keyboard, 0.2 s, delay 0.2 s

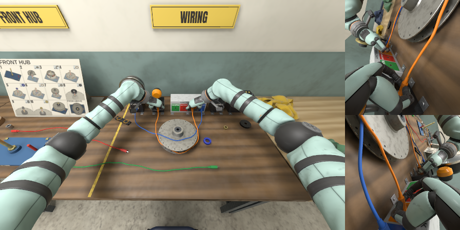R 112 436 487, -1 93 38, -100 1 -6, 0, tips 20 33 88, 15 49 92, 6 37 53. L -84 436 489, -1 93 37, -100 1 -4, 0, tips 20 -33 89, 16 -50 93, 6 -38 53. Base. Head 0 31. Camera 466, 0 70 72, 100 0 0

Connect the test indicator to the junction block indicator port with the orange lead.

L> s1 thumb 0 19 16 index -6 -23 21
